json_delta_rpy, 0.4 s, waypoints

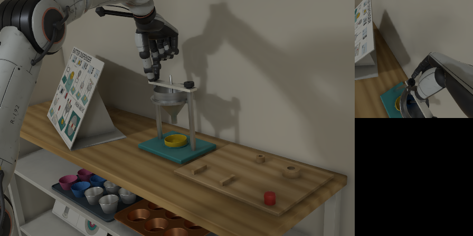R 578 581 233, 1 0 -100, 63 78 0, 16, tips 21 40 177, 22 91 178, 10 63 100, -14 58 89, -31 58 80. Camera 171 -675 539, 33 88 -33, 92 -37 -8

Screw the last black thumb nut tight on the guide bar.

{"arm": {"position": {"x": 0.3, "y": -0.2, "z": 0.1}, "grip": 0.02, "thumb": {"thumb_x": -19.2, "thumb_y": 9.8, "thumb_z": 0.3}, "index": {"index_x": 19.3, "index_y": -8.7, "index_z": 0.4}, "middle": {"middle_x": -0.1, "middle_y": -0.1, "middle_z": -0.5}, "ring": {"ring_x": -0.1, "ring_y": 0.0, "ring_z": -0.3}, "little": {"little_x": 0.0, "little_y": 0.0, "little_z": -0.5}}}
